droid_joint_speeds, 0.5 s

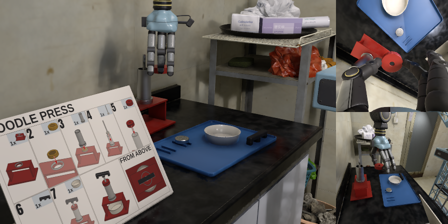R joints 24 44 42 98 -33 52 -98, 746 75 263, -1 3 -100, -64 77 3, 52, tips 0 -39 176, 30 98 175, 0 37 178, -30 96 176. Torso joints 612. Camera -167 1133 537, 61 -73 -30, -77 -64 1

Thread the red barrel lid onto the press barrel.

[0.08, 0.12, 0.16, -0.32, -0.09, 0.30, -0.76, 0.76, 0.000, 0.000, 0.000, 0.000, 0.000, 0.000, 0.000, 0.000, 0.000, 0.000, 0.000, 0.000, 0.000]
